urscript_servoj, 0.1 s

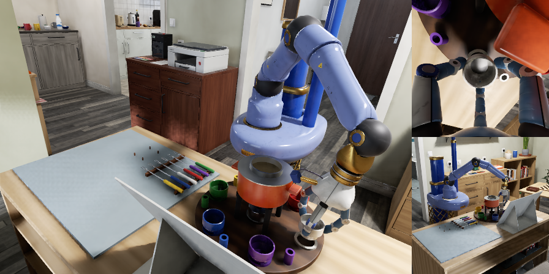R joints -36 49 15 79 -24 62 -117, 458 346 78, 4 -20 -98, -100 5 -5, 52, tips 0 -34 146, 29 17 146, -30 16 146. Torso joints 461. Base. Camera 1013 420 531, -72 -54 -44, -62 79 6
servoj([-0.6308, 0.8497, 0.2647, 1.3872, -0.4172, 1.0803, -2.0417])
rq_move(162)
set_thumb([0.000, -0.034, 0.146])
set_index([0.029, 0.017, 0.146])
set_middle([-0.030, 0.016, 0.146])
set_torso([0.461])
set_base([0.000, 0.000, 0.0000])

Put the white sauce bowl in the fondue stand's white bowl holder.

servoj([-0.6295, 0.8604, 0.2626, 1.3919, -0.4212, 1.0646, -2.0391])
rq_move(190)
set_thumb([0.000, -0.022, 0.142])
set_index([0.014, 0.008, 0.141])
set_middle([-0.012, 0.007, 0.139])
